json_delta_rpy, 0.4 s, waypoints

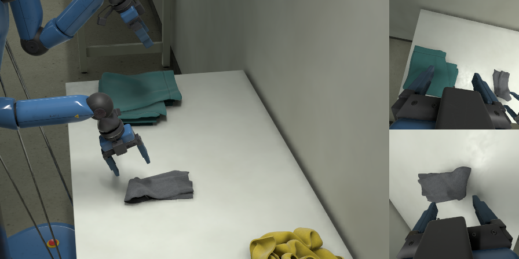R 360 -230 914, 36 0 -93, -93 1 -36, 86. L 464 145 1140, 52 -1 -85, -1 -100 0, 94. Base. Camera 202 -1587 1965, 20 80 -56, 97 -22 4

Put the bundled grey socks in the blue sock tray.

{"right": {"position": {"x": 81.8, "y": 5.2, "z": 13.2}, "rotation": {"roll": 0.2, "pitch": 18.8, "yaw": -0.1}}, "left": {"position": {"x": 0.4, "y": 0.1, "z": -0.2}, "rotation": {"roll": -0.1, "pitch": 0.1, "yaw": 0.1}}, "base": {"forward": -0.1, "left": 0.0, "turn_left": 0.0}}
